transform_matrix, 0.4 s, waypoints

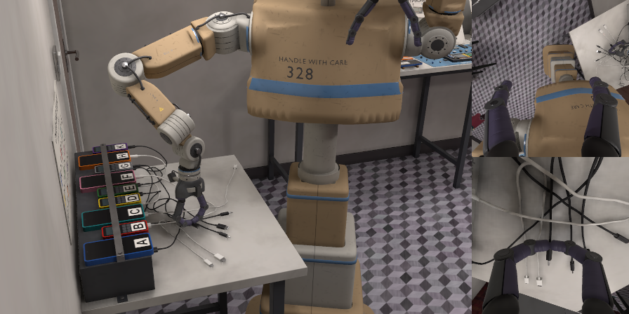R 255 -346 26, 6 0 -100, -78 62 -5, 0, tips 0 -8 130, 0 6 131. L 255 124 559, 0 0 -100, 0 -100 0, 126, tips 0 75 146, 0 -74 147. Base. Camera 1510 -17 870, -89 -14 -44, -15 99 -2
right matrix: -0.617 -0.784 0.064 0.255 -0.786 0.619 -0.003 -0.346 -0.038 -0.052 -0.998 0.026; gripper: 0.000; thumb: 0.000 -0.008 0.130; index: 0.000 0.006 0.131
left matrix: 1.000 0.000 -0.002 0.255 0.000 -1.000 0.000 0.124 -0.002 0.000 -1.000 0.559; gripper: 0.126; thumb: 0.000 0.075 0.146; index: 0.000 -0.074 0.147
base: 0.000 0.000 0.000

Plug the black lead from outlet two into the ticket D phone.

right matrix: -0.901 -0.431 0.053 0.252 -0.433 0.901 -0.021 -0.350 -0.038 -0.042 -0.998 0.050; thumb: 0.000 0.003 0.123; index: 0.000 -0.010 0.120
left matrix: 1.000 0.000 -0.002 0.255 0.000 -1.000 0.000 0.125 -0.002 0.000 -1.000 0.559
base: 0.000 0.000 0.001
